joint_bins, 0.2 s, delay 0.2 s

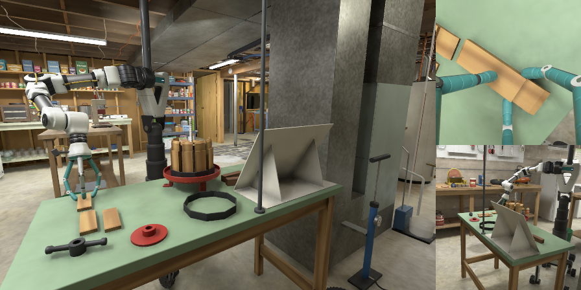R joints 104 124 -128 106 -114 48 23, 248 -626 18, 30 -17 -94, -81 47 -34, 42, tips 0 -24 198, 26 13 199, -25 13 199. Torso joints 386. Base. Camera 1053 -1045 342, -47 86 -18, 88 48 -1

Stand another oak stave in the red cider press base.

122 133 139 135 131 134 126 37 128 126 129 129 129 129 126 129 129 128 128 128 128
